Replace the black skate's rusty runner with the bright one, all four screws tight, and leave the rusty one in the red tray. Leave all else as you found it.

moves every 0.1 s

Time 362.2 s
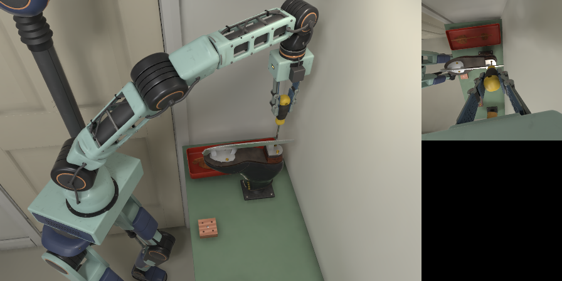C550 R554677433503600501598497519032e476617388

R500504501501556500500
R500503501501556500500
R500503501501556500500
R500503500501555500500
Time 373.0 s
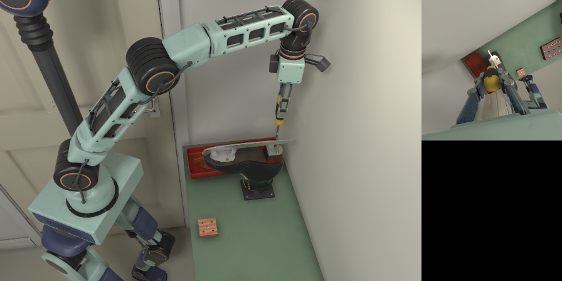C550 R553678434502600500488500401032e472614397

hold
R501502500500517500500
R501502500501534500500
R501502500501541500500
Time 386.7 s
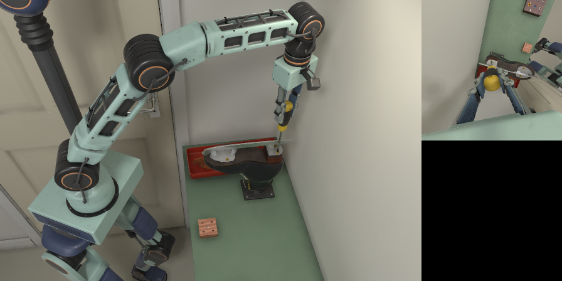C550 R555677426501600501415501448032e470613397

R500502500501556500500
R500502500501556500500
R501502500501556500500
R500502500501555500500
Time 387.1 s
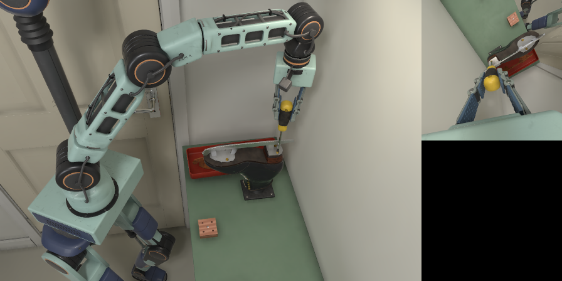C550 R555677426502600501404501528032e469612400

R500502500501550500500
R500502501501541500500
R501502501501524501500
R501502501500509501500
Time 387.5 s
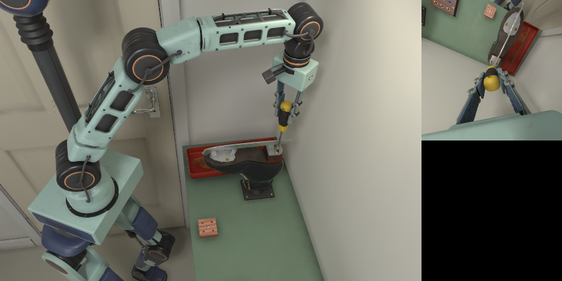C550 R555677426502600501428501569032e468612403

hold
hold
R500499500501499500500
R500497500500496500500
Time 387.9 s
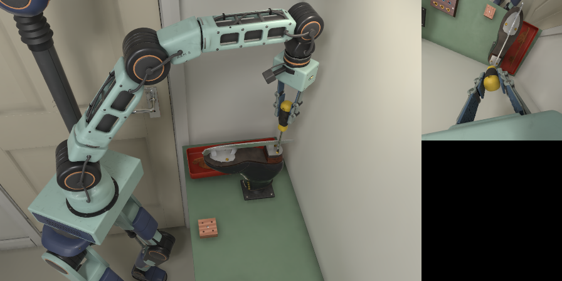C550 R555677426502600501427501568032e468612403

R499497500500483500500
R499499500500468500500
R500500500499457500500
R500500500499450500500
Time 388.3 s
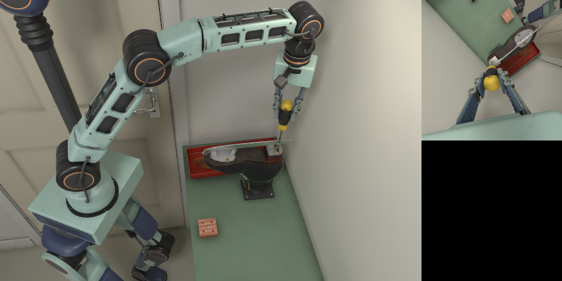C550 R555677427502600501403501523032e469612401

R499500500499447500500
R499500500499445500500e503501490
R500500500498444500500
R500500499498446500500
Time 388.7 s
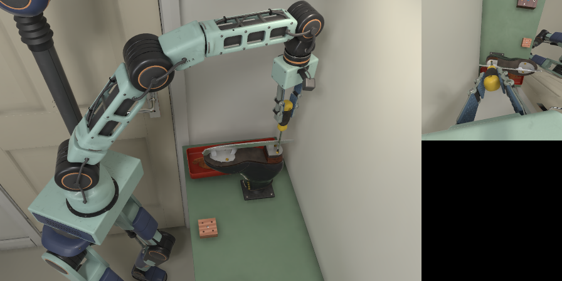C550 R555677426501600500418501443032e470613398

R499500500499446500500
R499500500499445500500
R500500499499445501500
R500500500499445501500
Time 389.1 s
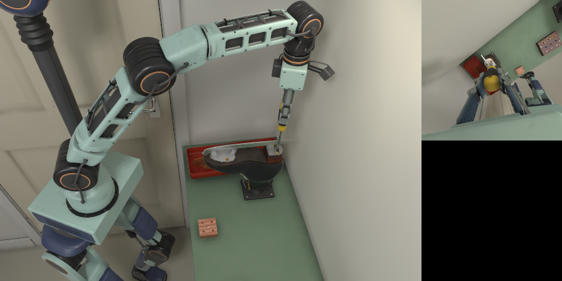C550 R555677426501600500487500401032e471613395

R500500500499446500500
R500500500498446500500
R500500500498446500500
R501500500499446500500
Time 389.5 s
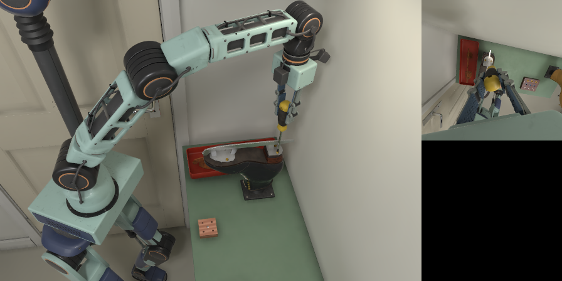C550 R555677426502600499564498423032e472613392

R500500499499446501500
R500500500499446501500
R501500500499445500500e505503489
R500500500498445500500
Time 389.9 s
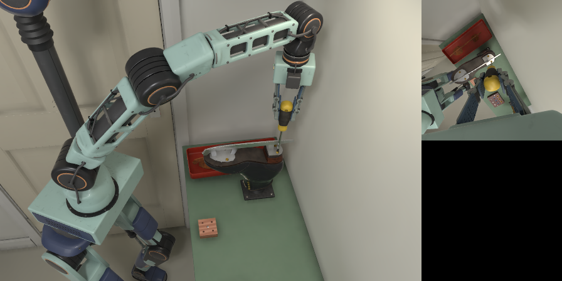C550 R555677426503600500600497495032e473615388

R500500500499445500500
R500500500499446501500
R501500500499453501500
R500501500499462500500
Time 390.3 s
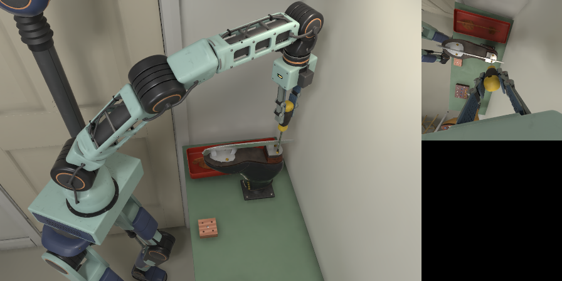C550 R555677426502600500576498565032e475616385

R500503500499478500500
R500504500500495500500
R500504500500516500500
R500504500501533500500
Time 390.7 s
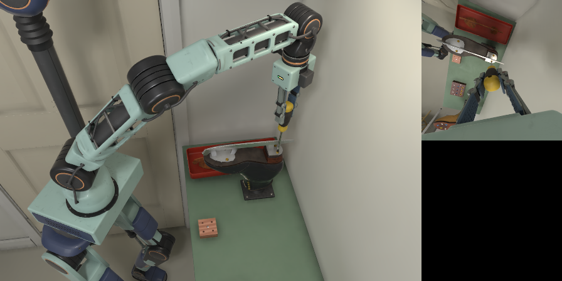C550 R555677426503600501579497561032e475616384

R500504500501544500500
R500504500501551500500
R500504500501555500500
R500503500501556500500
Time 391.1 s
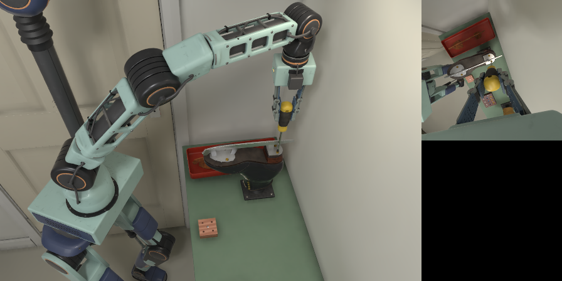C550 R555677426503600500599497490032e473614387

R500503500501557500500
R500503501501556500500
R500503501501556500500
R500503500501555500500
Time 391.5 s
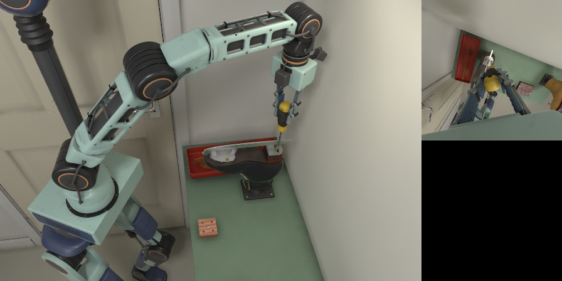C550 R554677426502600500559498419032e472613391

R500503500501556500500
R500503500501556500500
R500503501501557500500e499500505
R500503500501556500500
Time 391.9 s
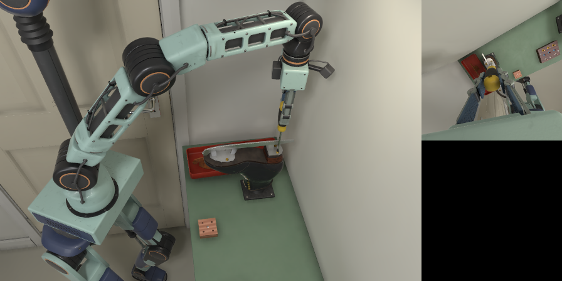C550 R554677426502600500480500402032e471613394

R501503500501555500500
R501503500501555500500
R501502500501556500500
R500502500501556500500
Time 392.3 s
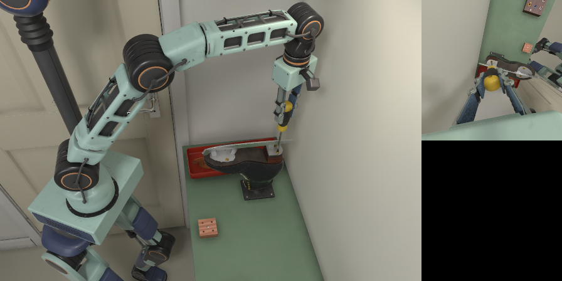C550 R555677426501600501414501448032e470613397

R500502500501556500500
R500502500501556500500
R500502500501555500500
R501502500501554500500
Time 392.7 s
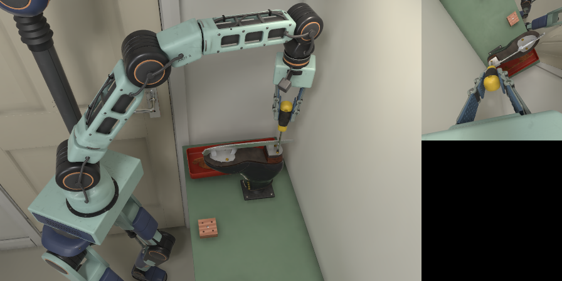C550 R555678426502600501404502528032e469612400

R501502500501549501500
R501502500501541501500
R500502501500525500500
hold
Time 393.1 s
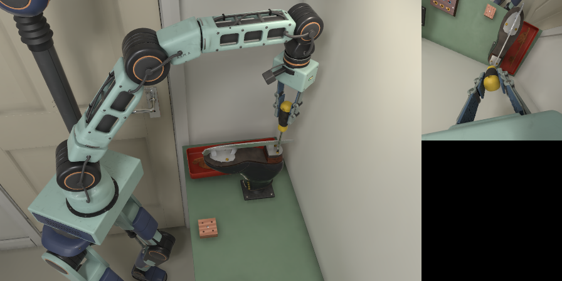C550 R555678426502600501428501569032e468612402

R500502500500502500500
hold
R500501500
R500499501500500500500
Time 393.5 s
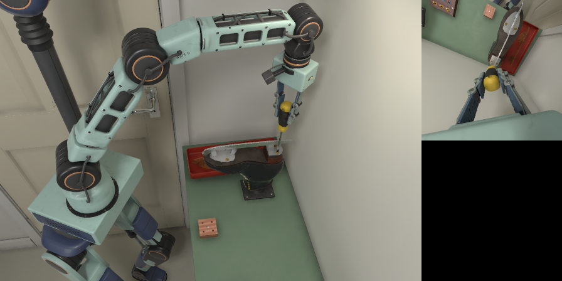C550 R555678426502600501428501569032e468612402

R500498500500496500500
R500497500500483500500
R500498500500469500500
R500500501499457500500
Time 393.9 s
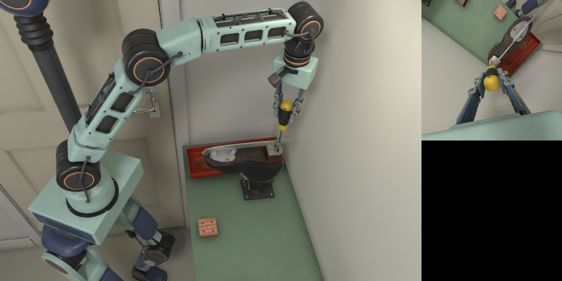C550 R555677427502600501409501541032e468612401

R500501500498449500500
R499500500498445500500
R499500500499445500500
R499500500499446501500
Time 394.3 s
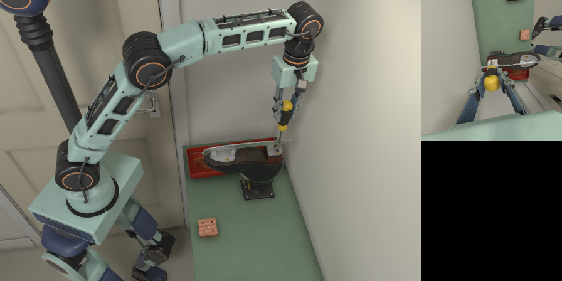C550 R555677427502600501408502462032e469612399

R500500500499446501500
R500500500499445500500
R499499499499446500500
R499499499499446500500
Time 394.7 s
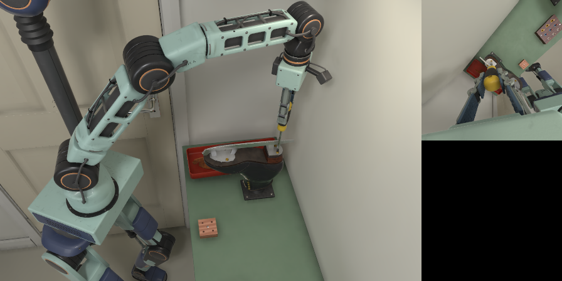C550 R554677426501600500467500406032e470613396

R500500499499446500500e503501490
R500501500498447500500
R500500500498446500500
R500500500499446501500
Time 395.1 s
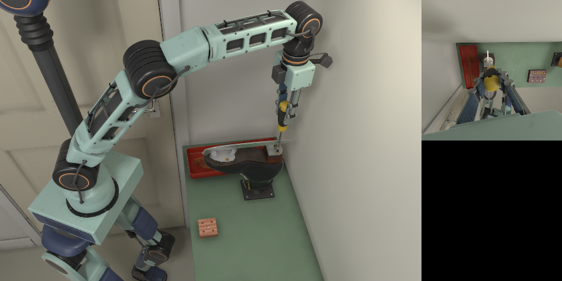C550 R554677426502600499547499412032e471613392

R500500500499445501500
R501500499499447500500
R500500500499446500500
R501500500499445500500
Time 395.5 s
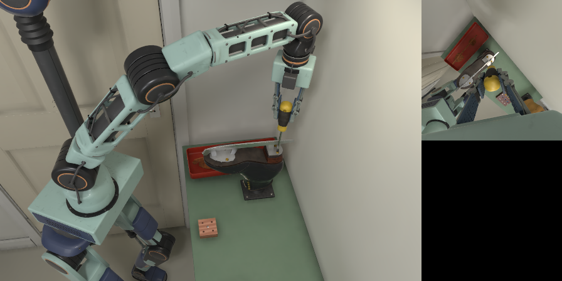C550 R555677426503600500597498474032e473614389

R501500500498446500500
R500500500498445501500
R500500500499446501500e506505489
R501500500499452500500
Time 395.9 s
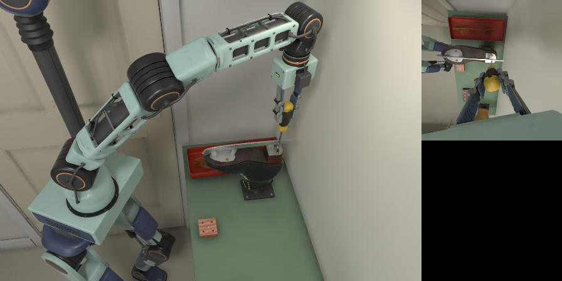C550 R555677426503600500585498552032e475616386

R500501500499461500500
R500503501499477500500
R500505500500495500500
R500504500501516500500
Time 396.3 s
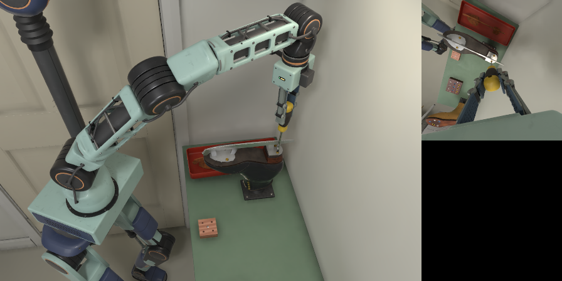C550 R555677426503600501570497571032e475616384

R500504500501533500500
R500504500501545500500
R500504500501552500500
R500504500501555500500
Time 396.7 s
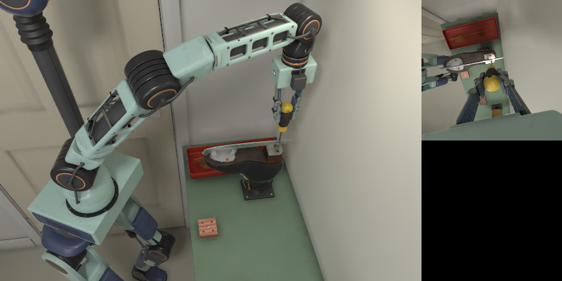C550 R555677426503600500599497510032e474615386

R500503501501556500500
R500503500501555500500
R500503500501556500500
R500503500501557500500
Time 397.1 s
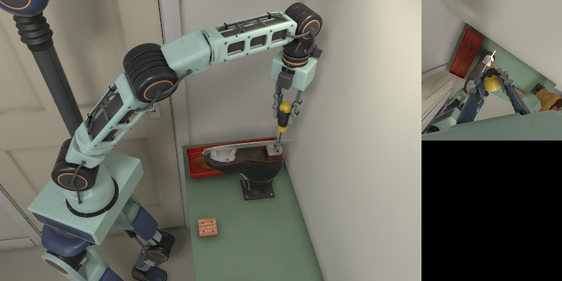C550 R554678426502600500575498433032e472614390

R500503501501556500500
R500503500501555500500
R500503500501556500500
R500503500501555500500
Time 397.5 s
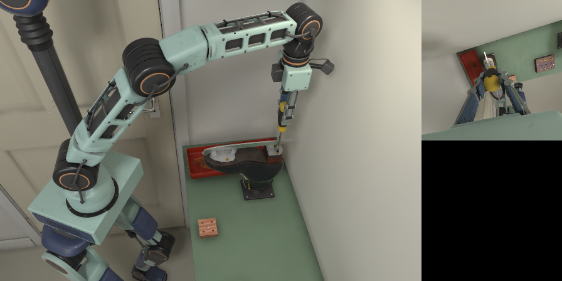C550 R554678426502600500501500400032e471613394

R500503501501555500500
R501503501501556500500
R501503500501557500500
R501502500501556500500
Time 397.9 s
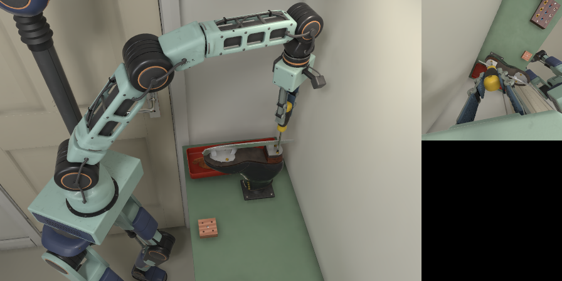C550 R555678426501600500427501431032e470613397

R500502500501557500500
R500502500501556500500e499500504
R500502500501555500500
R501502500502557500500
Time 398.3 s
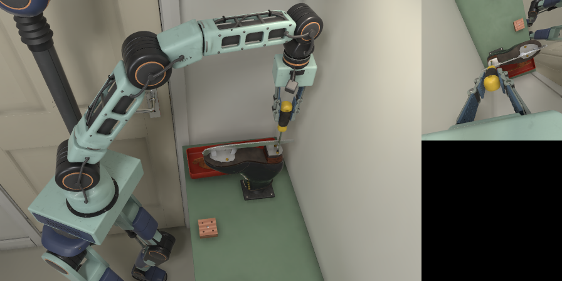C550 R555678426502600501400502508032e469612399

R501502500501554501500
R501502501501550501500
R500502500501540500500
R499502500500524500500
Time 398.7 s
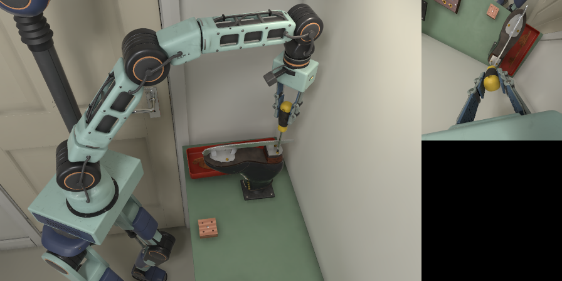C550 R555678426502600501426501567032e468612402

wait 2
R500502500
hold
R500499500
R500498500500497500500
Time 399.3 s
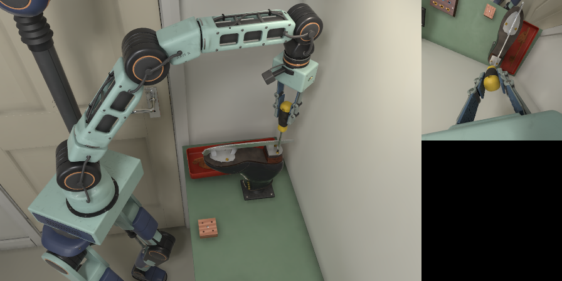C550 R555678426502600501428501569032e468612402

R500497500500483500500
R500498500499468500500
R500500500499456500500
R499501501499449500500
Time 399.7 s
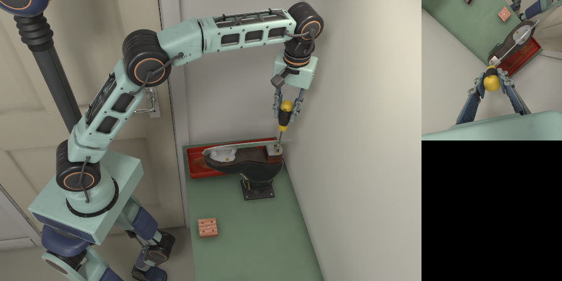C550 R555677426502600501405501531032e469612401

R499500500499447500500
R500499500499446500500
R500500500499446500500
R499500500498445500500
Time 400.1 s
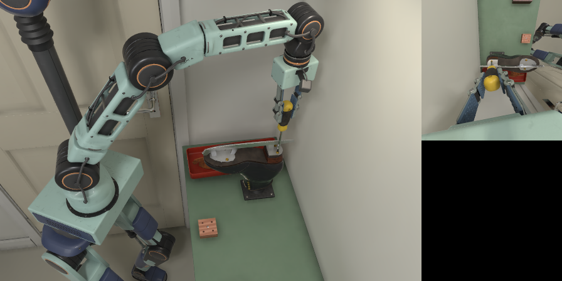C550 R555677427502600501413502452032e470613398

R499500500498446500500
R500500500499445501500
R500500499499446501500
R500500499499445500500
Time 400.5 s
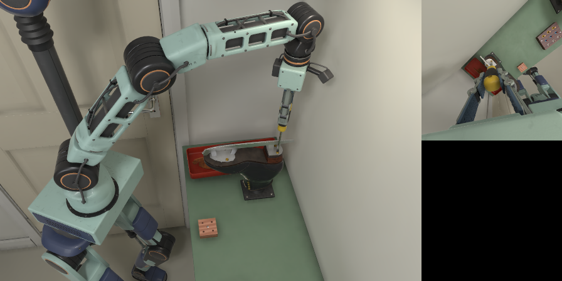C550 R555677426501600500476500403032e471613395

R499500499499445500500
R500500500498445500500
R501500500498447500500
R500500500499446501500e504502489
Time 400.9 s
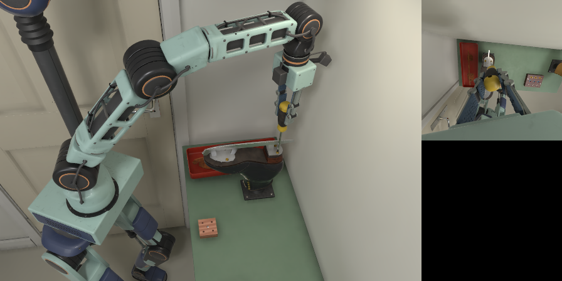C550 R555677426502600499556498417032e472613392

R500500500499446501500
R501500499499446500500
R500500500499445500500
R500500500499445500500
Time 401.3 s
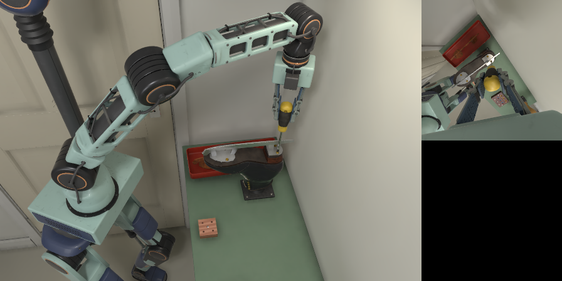C550 R555677426503600500599497486032e473614388

R500500500498446500500
R501500501498447501500
R501500501499453501500
R501501500499461500500
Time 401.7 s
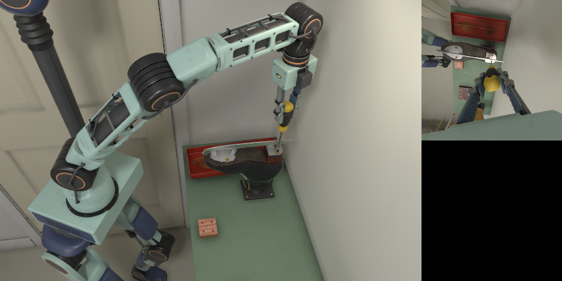C550 R555677426502600500581498559032e475616385

R499502500500478500500
R500504500500495500500
R500504500500515500500
R500504500501533500500
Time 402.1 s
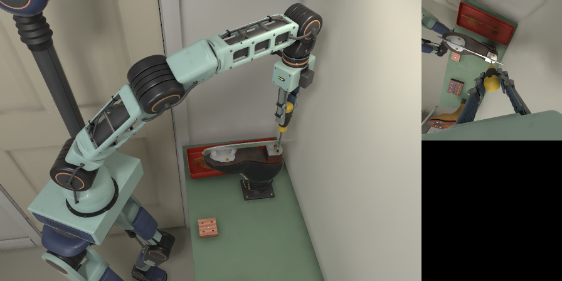C550 R555678426503600500574497567032e475616385

R500504500501545500500
R500504500501552500500
R500504500501555500500
R500504500501556500500e498499506
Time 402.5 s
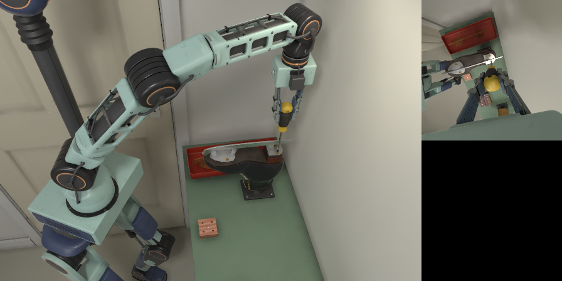C550 R555678426503600500600497499032e473614388

R500503500501555500500
R500503500501555500500
R500503500501556500500
R500503501501556500500
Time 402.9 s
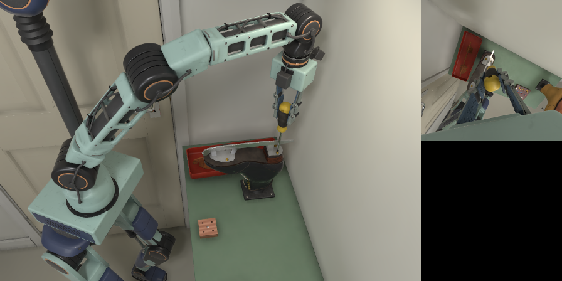C550 R555678426502600500568498426032e472613391

R500503501501556500500
R500503501501556500500
R500503500501555500500
R500503500502557500500
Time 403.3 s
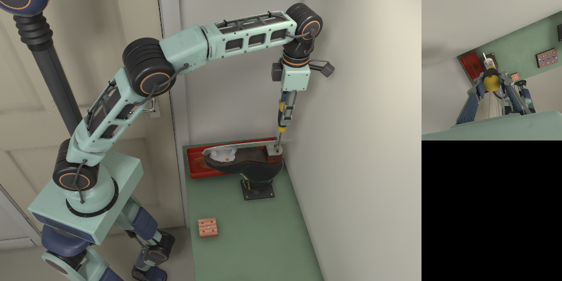C550 R554678426502600500490500400032e471613394

R500503500501555500500
R501503501501555500500
R501502501501557500500
R501502501501555500500
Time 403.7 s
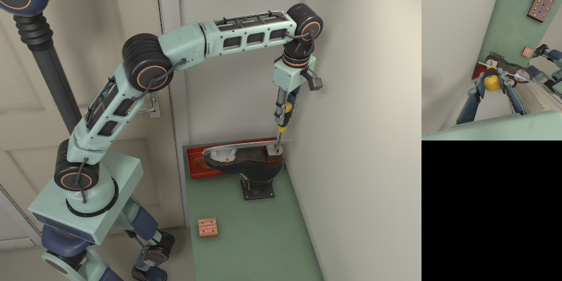C550 R555678426502600501421502439032e470612398

R501502500501556500500
R501502500501555500500
R500502500501556500500
R500502500501555500500
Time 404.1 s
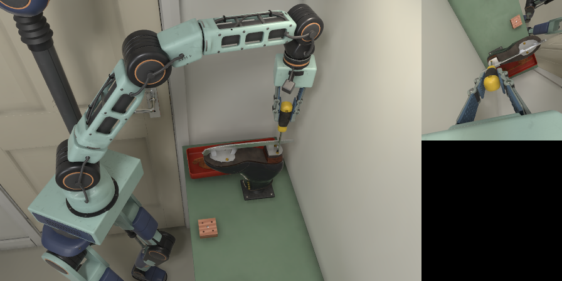C550 R555678426502600501402502518032e468612401

R500502500501549500500
R501502500501542501500
R501502500500525501500
R500502501500509500500
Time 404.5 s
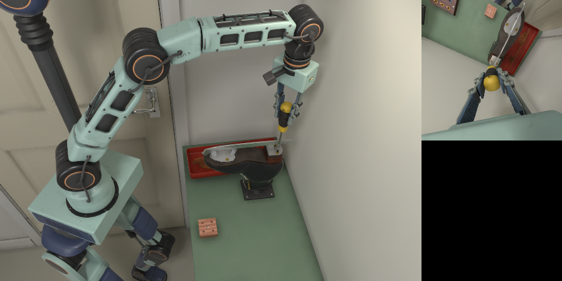C550 R555678426502600501427500568032e468612403

hold
hold
R500500500500499500500
R500498500500495500500
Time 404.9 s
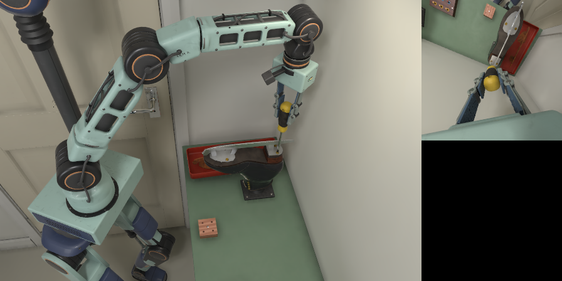C550 R555678426502600501428501569032e468612403

R500497500500478500500
R500498500499460500500
R500500500498450500500
R499500501499447500500
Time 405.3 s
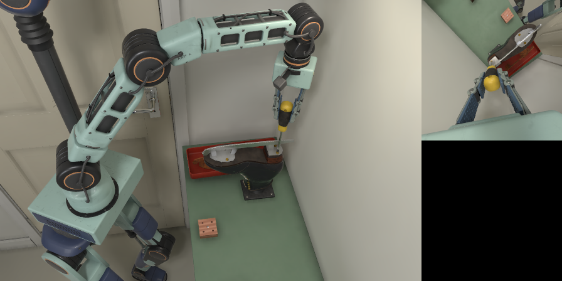C550 R555678426502600501403502523032e468612401

R499500500499446500500
R500500500499446500500e504502490
R500500500499449500500
R500500500499453500500
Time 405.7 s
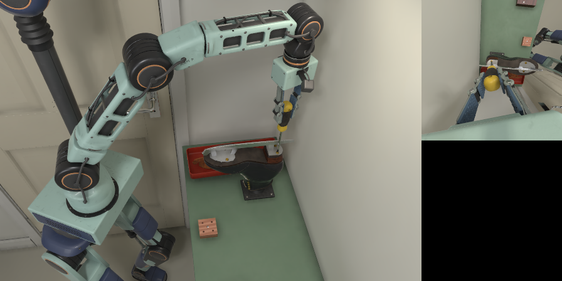C550 R555678426501600501416502446032e470613397

R499502500499471500500
R500504500499493500500
R501503500501521501500
R501503500501542501500
